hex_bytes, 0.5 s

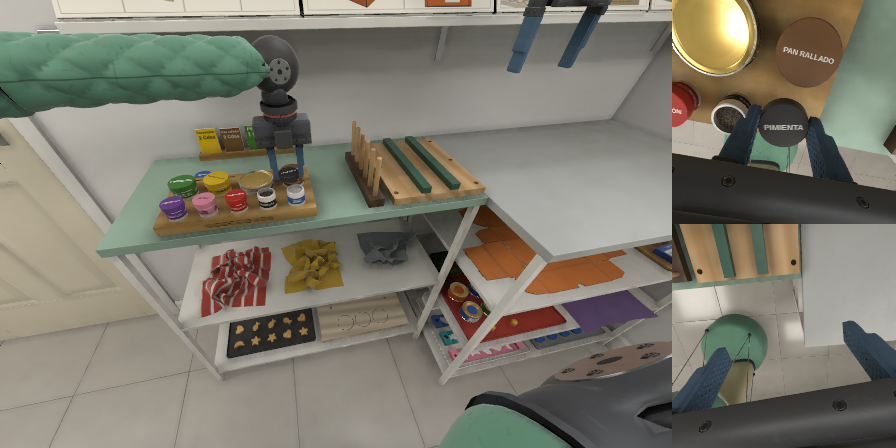R 356 89 516, 0 100 0, 94 0 34, 110. L -109 303 516, 0 100 1, 98 0 20, 45. Base. Camera 397, 0 67 74, 100 0 0

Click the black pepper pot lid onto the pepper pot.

8008008008008008000006EF57987D800800800AC7800800800
